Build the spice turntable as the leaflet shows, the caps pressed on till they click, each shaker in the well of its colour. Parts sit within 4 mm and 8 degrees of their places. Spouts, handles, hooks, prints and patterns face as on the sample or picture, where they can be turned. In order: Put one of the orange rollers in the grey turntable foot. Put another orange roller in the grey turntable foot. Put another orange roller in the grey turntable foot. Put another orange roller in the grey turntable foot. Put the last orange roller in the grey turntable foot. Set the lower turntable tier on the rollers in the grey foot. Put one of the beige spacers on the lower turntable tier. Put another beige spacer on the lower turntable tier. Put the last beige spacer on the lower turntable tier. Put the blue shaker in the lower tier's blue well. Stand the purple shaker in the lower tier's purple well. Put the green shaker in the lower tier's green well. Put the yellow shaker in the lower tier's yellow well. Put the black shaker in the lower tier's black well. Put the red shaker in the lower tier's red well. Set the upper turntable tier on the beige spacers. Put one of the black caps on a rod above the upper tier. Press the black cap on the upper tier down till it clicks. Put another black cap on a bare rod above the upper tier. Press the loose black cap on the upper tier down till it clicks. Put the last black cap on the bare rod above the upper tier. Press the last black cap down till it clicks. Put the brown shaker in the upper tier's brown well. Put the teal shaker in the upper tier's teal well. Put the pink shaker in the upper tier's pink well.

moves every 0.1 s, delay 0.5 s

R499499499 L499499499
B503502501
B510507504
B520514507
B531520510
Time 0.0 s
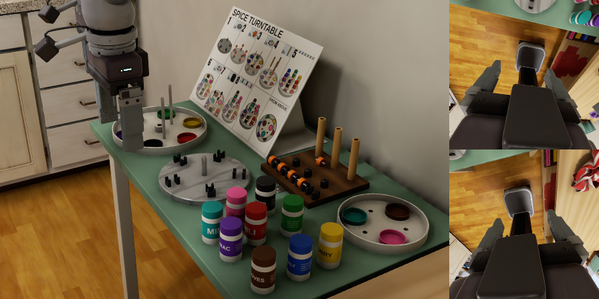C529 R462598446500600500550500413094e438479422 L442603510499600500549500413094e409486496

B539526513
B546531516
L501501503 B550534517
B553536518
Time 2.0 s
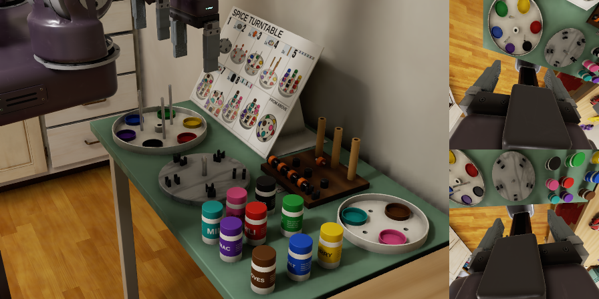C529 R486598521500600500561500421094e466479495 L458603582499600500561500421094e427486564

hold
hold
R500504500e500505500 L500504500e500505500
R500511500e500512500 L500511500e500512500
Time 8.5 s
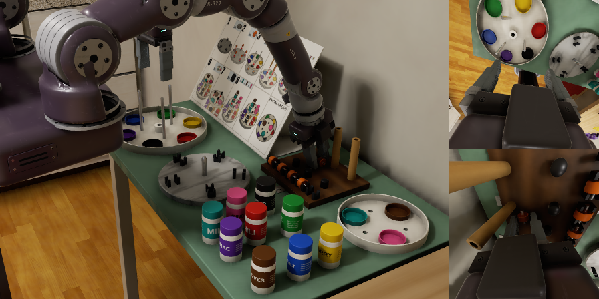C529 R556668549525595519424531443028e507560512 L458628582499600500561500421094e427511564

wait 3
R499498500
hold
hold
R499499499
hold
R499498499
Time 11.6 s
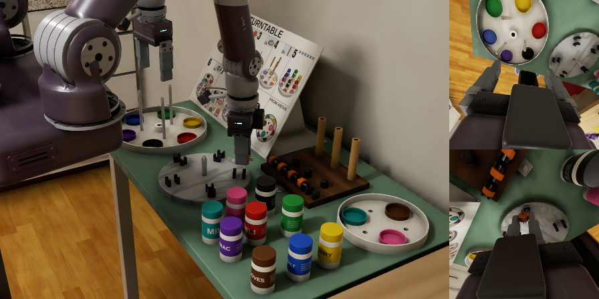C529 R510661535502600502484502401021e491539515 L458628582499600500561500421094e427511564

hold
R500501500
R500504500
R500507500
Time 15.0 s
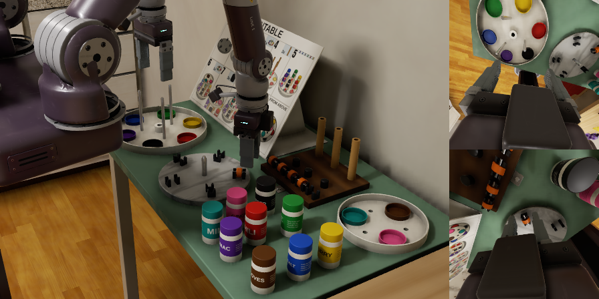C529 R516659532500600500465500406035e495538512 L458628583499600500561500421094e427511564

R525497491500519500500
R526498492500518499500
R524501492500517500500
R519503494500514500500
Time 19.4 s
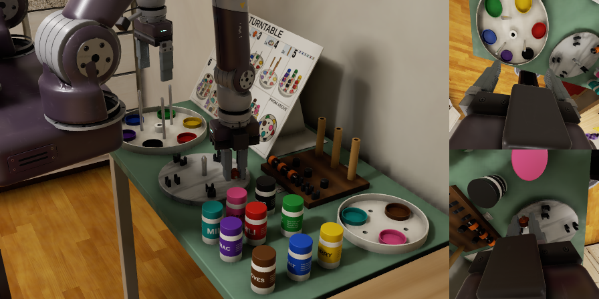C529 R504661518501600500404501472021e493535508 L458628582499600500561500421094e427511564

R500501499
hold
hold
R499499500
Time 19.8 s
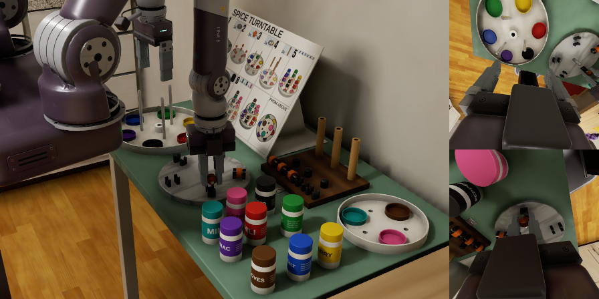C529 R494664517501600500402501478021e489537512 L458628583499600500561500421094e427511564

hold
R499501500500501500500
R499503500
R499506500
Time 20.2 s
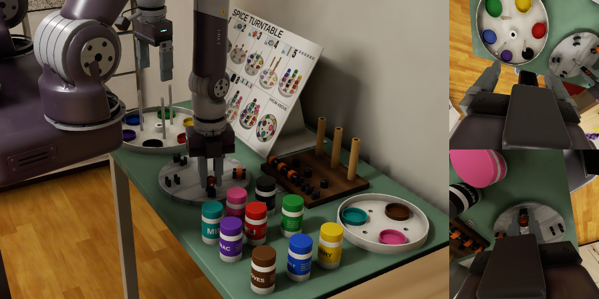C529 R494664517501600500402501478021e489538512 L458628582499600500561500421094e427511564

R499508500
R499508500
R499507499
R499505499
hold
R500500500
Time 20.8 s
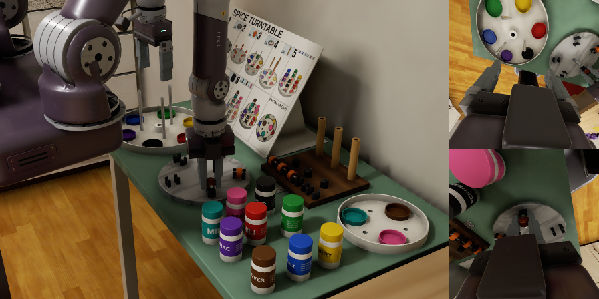C529 R494666517501600500402501479021e489539512 L458628582499600500561500421094e427511564

hold
hold
hold
R499499499500500500514
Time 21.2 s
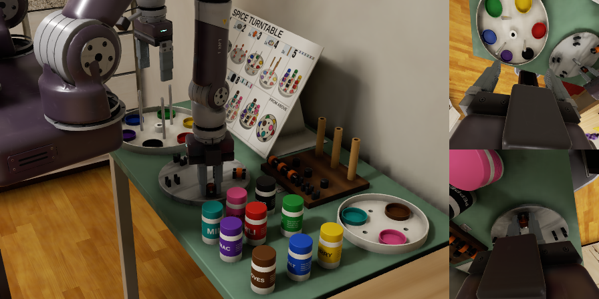C529 R493669517500600500402501479021e490543513 L458628582499600500561500421094e427511564

hold
hold
hold
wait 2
Re497501496 Le501500500
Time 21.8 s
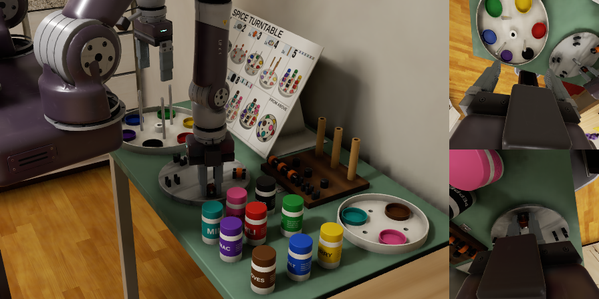C529 R494670517500600500402501479026e490543513 L458628582499600500561500421094e427511564

R500496500
R499488499
R500483500
R501484501500499500500
R506486504501498499500e495489493 Le501500500
R516487509501496498500e496492491 Le502500500
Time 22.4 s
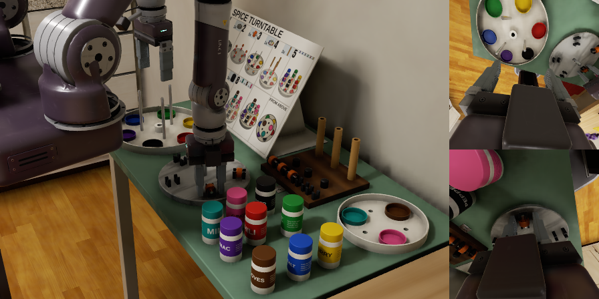C529 R494670517500600500402501479035e490543513 L458628583499600500561500421094e427511564

R527489514501494497500e502495494
R536490519502492496500
R541492523502491495500
R544493524502491495500
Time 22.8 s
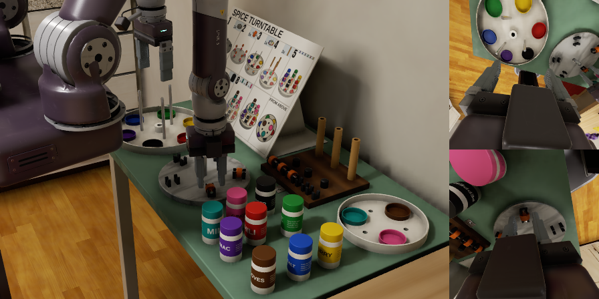C529 R494664517501600500402501479035e488538511 L458628582499600500561500421094e427511564

R544494524502491495500
R543494523502491495500
R538496521502492495500
R531499517501493495500
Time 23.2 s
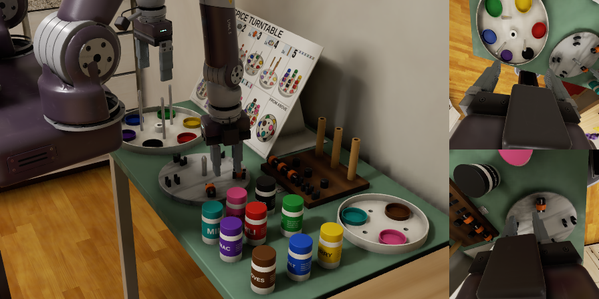C529 R505659523505600503405505470035e489535508 L458628582499600500561500421094e427511565

R522502512501495496500
R512504507501497497500
R504505502
R500503500
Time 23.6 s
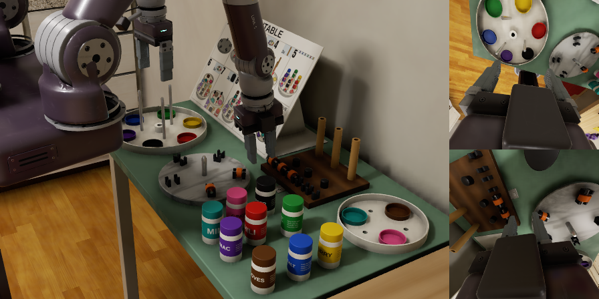C529 R524657534510599507410512458035e494538509 L458628582499600500561500421094e427511564

hold
R499500500
hold
hold
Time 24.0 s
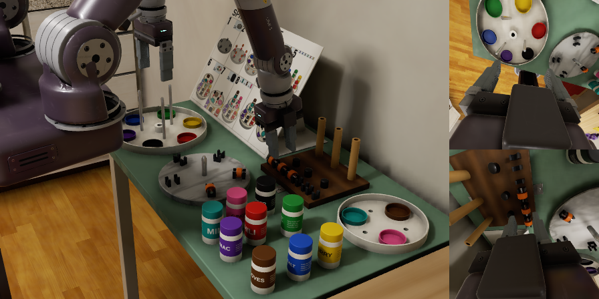C529 R534658540515599509414517451035e497542510 L458628582499600500561500421094e427511564

hold
R499507499
R500515499500499500500
R500517499
R499515499
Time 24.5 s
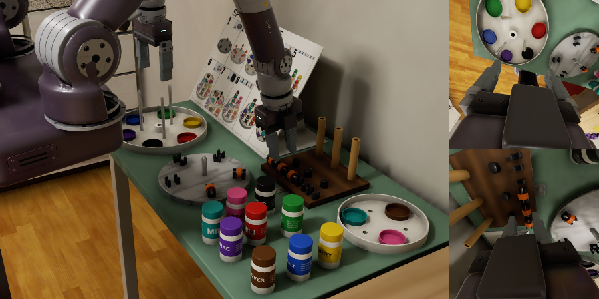C529 R534659540515598509415518451035e497543511 L458628582499600500561500421094e427511564

R499513499
R498511499
R499506499
hold
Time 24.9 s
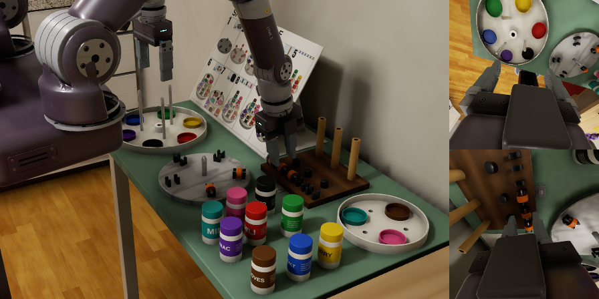C529 R535663540515598509415518450035e498546511 L458628582499600500561500421094e427511564

hold
R499499500500500500482
hold
hold
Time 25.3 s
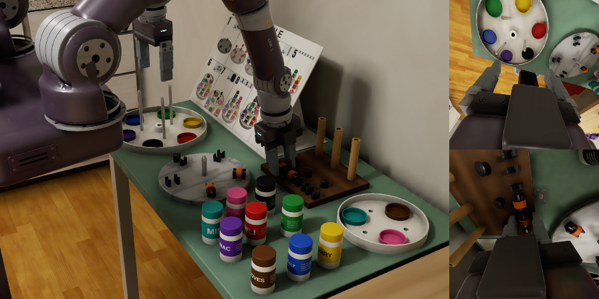C529 R534669540515598509415518450035e499552512 L458628582499600500561500421094e427511564

hold
hold
hold
R499491499
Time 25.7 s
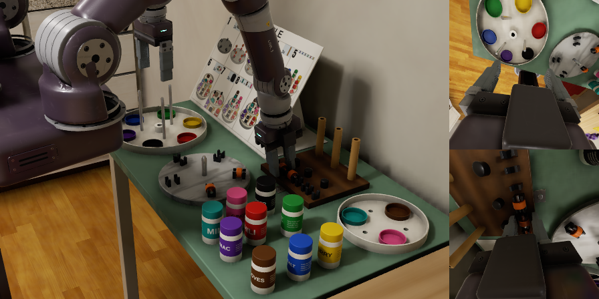C529 R535669540515598509415518450022e500552512 L458628582499600500561500421094e427511564

R498483499
R496481500
R491484501500498500500
R479487504500496500500
R468490506500495500500
R468493505500496500500
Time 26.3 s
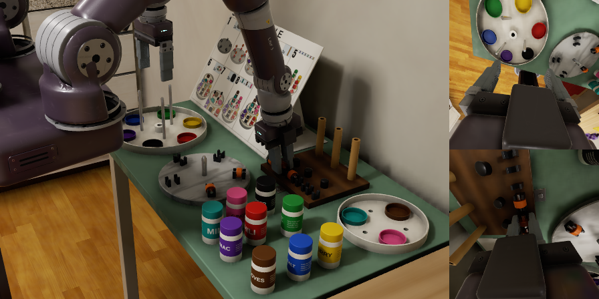C529 R535667540515598509415518450021e499551512 L458628583499600500561500421094e427511564

R474496504500497500500
R476498504500496501500
R475498504500496501500
R466498505500495500500
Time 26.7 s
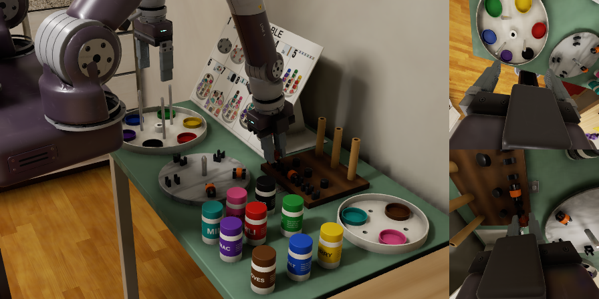C529 R528661541515598510417518447021e496544512 L458628582499600500561500421094e427511564

R456498507500494500500
R451499507500494500500
R452500507500494501500
R462501505500495501500
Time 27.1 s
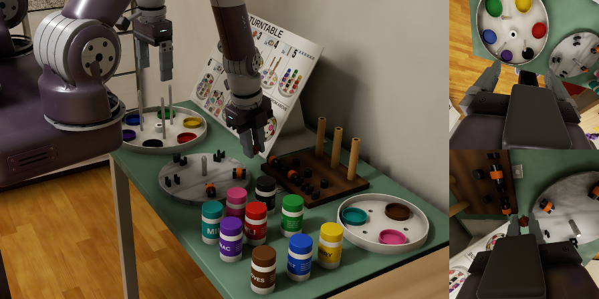C529 R517659543514598511420518442021e489540514 L458628582499600500561500421094e427511564

R473502503500496501500
R477502503501496501500
R475502503501496501500
R470504504500496500500
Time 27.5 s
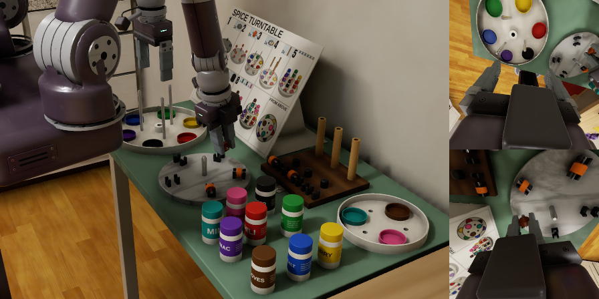C529 R499659546514598511425518436021e477539515 L458628582499600500561500421094e427511564

R467506504500496500500
R476507503500496500500
R487507501
R495506499
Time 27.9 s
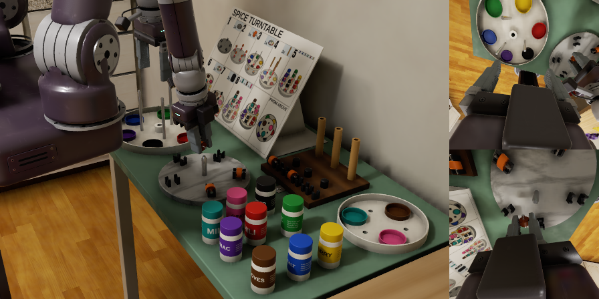C529 R487660548512598513430518431021e469539516 L458628583499600500561500421094e427511565

R499503499
R499501499
hold
hold
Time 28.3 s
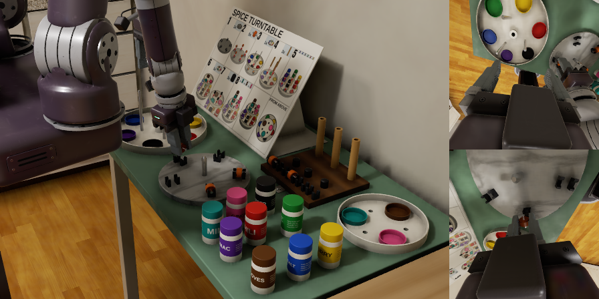C529 R475662550512598513434518427021e460542515 L458628582499600500561500421094e427511565

hold
hold
hold
R500500499
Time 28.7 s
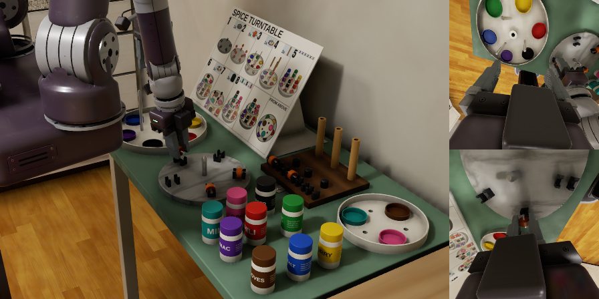C529 R475664550512598513434518427021e460544516 L458628583499600500561500421094e427511565

hold
R500499499
hold
R500499499
hold
R500500499501499500500
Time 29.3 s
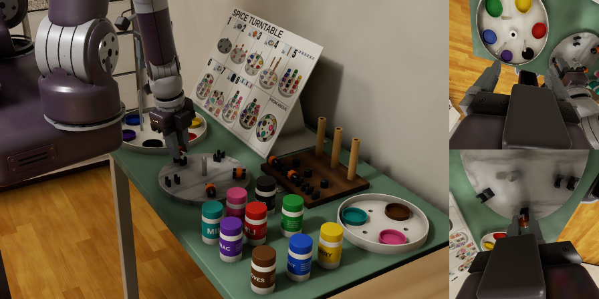C529 R475664550512598513434518427021e460544516 L458628583499600500561500421094e427511565

R500501500
R500504501
R499507500
R499509499
R499510499
R499512499
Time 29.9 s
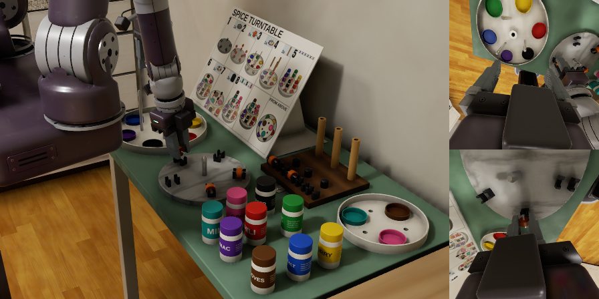C529 R475664550512598514434518427021e460544516 L458628583499600500561500421094e427511565

R499513499
hold
R499514498
hold
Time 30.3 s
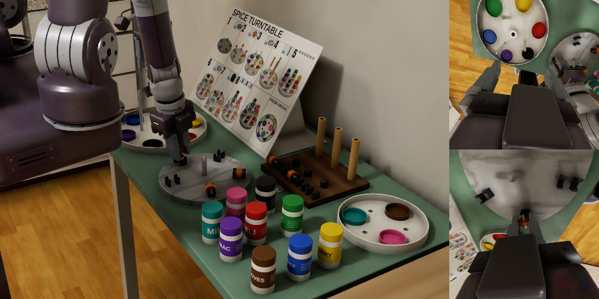C529 R475665550512598514434519427021e460545516 L458628582499600500561500421094e427511565

hold
hold
R499506499
R499499499499499502500
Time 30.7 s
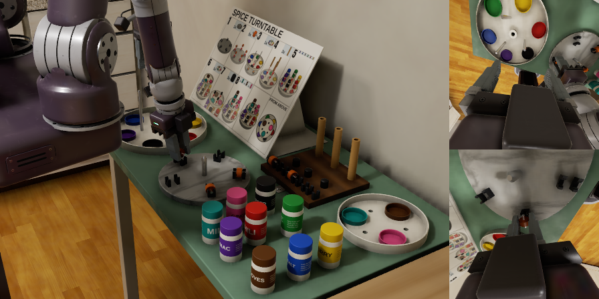C529 R475665550512598514434519427021e460546516 L458628582499600500561500421094e427511565

R500494501498500504500
R500492499495500506500
R500495498494500507500
R500497497494500506500
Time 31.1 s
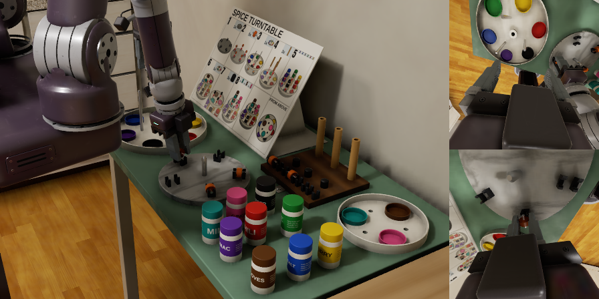C529 R475665550512598514434519427021e460546516 L458628582499600500561500421094e427511565

R500497499495500506500e510498510 Le500500499
hold
hold
R499499500
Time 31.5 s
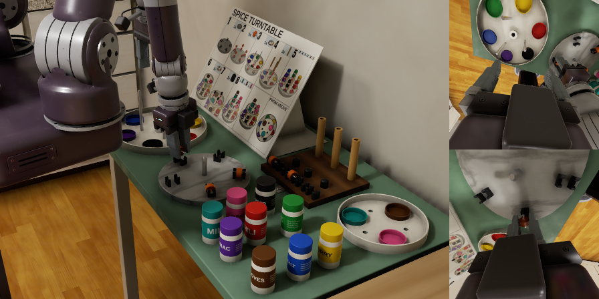C529 R475664550505599509434510426021e464542524 L458628583499600500561500421094e427511565

hold
hold
R499502500
R499505500
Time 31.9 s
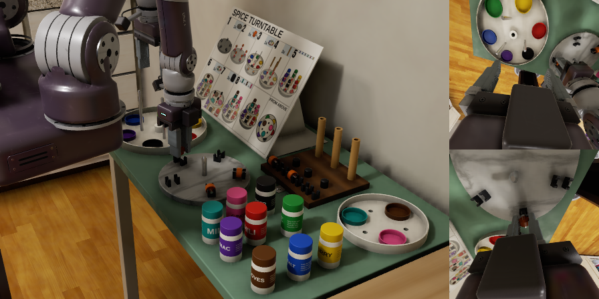C529 R475664549498600503433501426021e469539530 L458628583499600500561500421094e427511564

R499508500
R499509500
R499508499
R500507499
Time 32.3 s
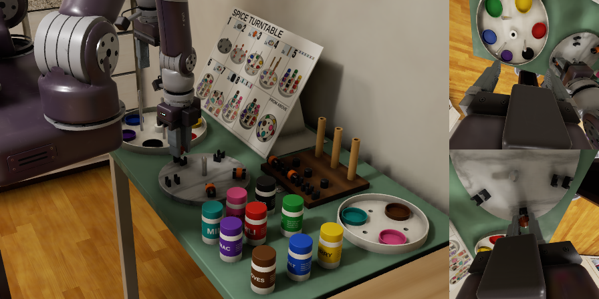C529 R475664550498600503433501426021e469539530 L458628583499600500561500421094e427511564

R500504499
R500502499
hold
hold
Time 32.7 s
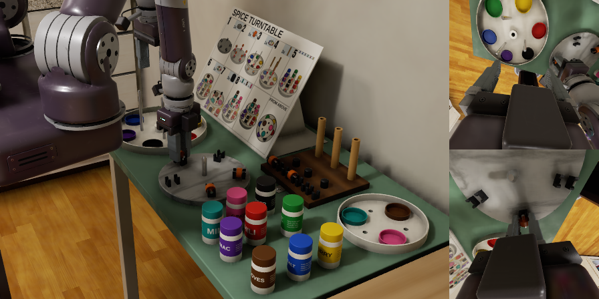C529 R474667550498600503433501426021e469543531 L458628583499600500561500421094e427511564

hold
R499500500500500500514
hold
hold
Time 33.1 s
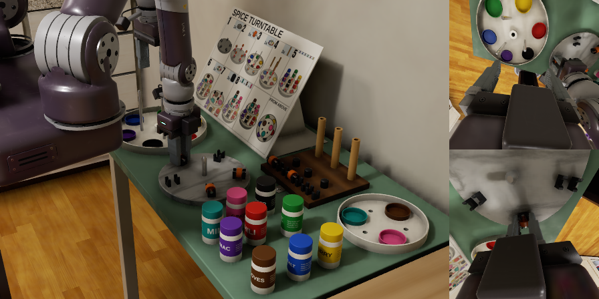C529 R474669550498600503433501426021e469545532 L458628583499600500561500421094e427511564

R500499499
R500494499
R500486499
R500482498
R500484496500501500500
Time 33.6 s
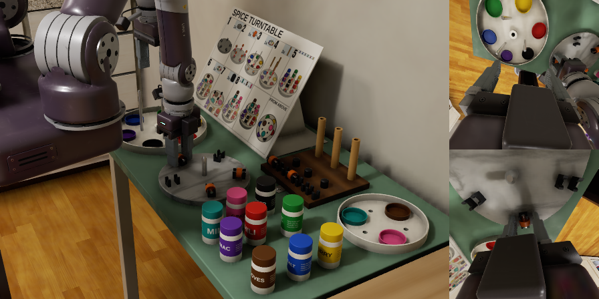C529 R474669550498600503433501426035e469545532 L458628583499600500561500421094e427511564

R503486490499502500500
R509485481499503500500
R511488476500504500500
R510492476500504500500
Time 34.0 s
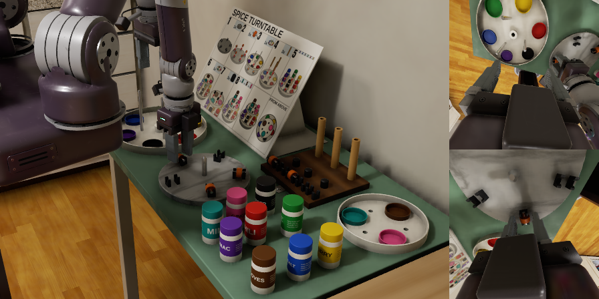C529 R475666550498600503433501426035e469542531 L458628583499600500561500421094e427511564

R510495479499503500500
R510496482499502500500
R517496484499503500500
R530496486500505500500
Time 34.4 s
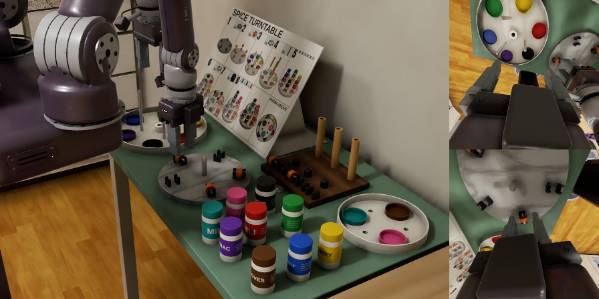C529 R477659545499600503431501428035e470536527 L458628583499600499561500421094e427511564

R540496492500506499500
R546497502499506499500
R549498511499506499500
R549499517499506499500
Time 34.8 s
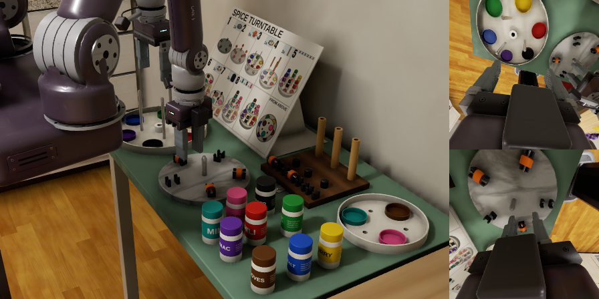C529 R482657536498600502428500431035e475533522 L458628583499600500561500421094e427511564

R547500519499507499500
R546500520499507499500
R541501519500506499500
R534503515500505499500
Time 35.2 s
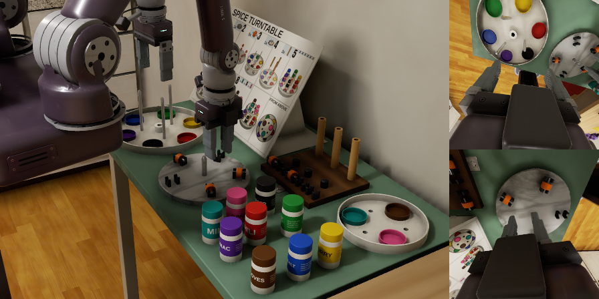C529 R500656535499600502422500438035e485532517 L458628582499600500561500421094e427511564

R524505511500503499500
R513506506500502498500
R505505503
R501503501
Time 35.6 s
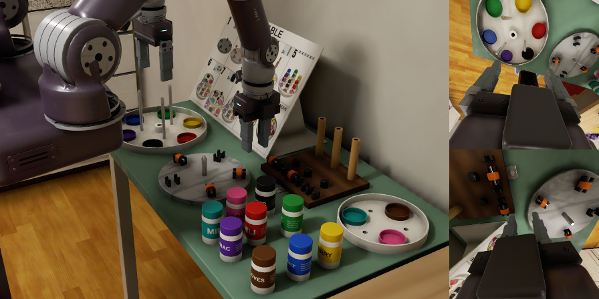C529 R521656544499600500416499446035e494539516 L458628583499600500561500421094e427511564

R500502500
hold
hold
hold
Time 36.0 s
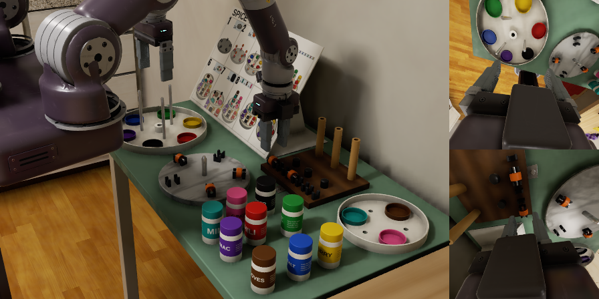C529 R530658548500600500414500449035e498547517 L458628582499600500561500421094e427511564

hold
hold
R498499500
hold
hold
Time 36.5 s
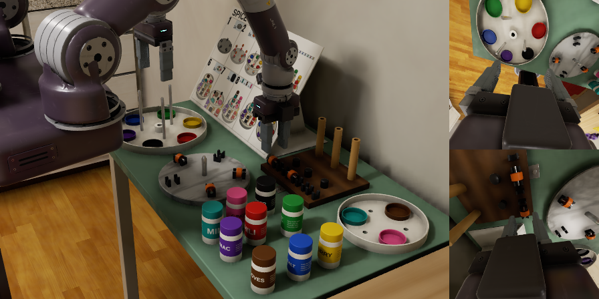C529 R530659548501600500414501449035e498548518 L458628582499600500561500421094e427511564

hold
R499506499501501500500
R498513499
R498515499
R499514499
R500512500
R499511499
